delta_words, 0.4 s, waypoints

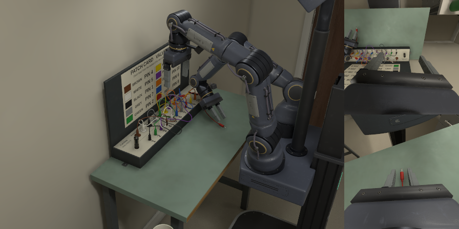R 244 1060 1648, 50 64 -59, -76 0 -65, 32. L 16 668 1308, -4 100 3, -60 0 -80, 100. Base. Camera 1110, 0 53 85, 100 0 0

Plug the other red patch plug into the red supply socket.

R right 0 L left 9 up 21 near 30 tipnear 2 cw 1 tipright 2 B500500500
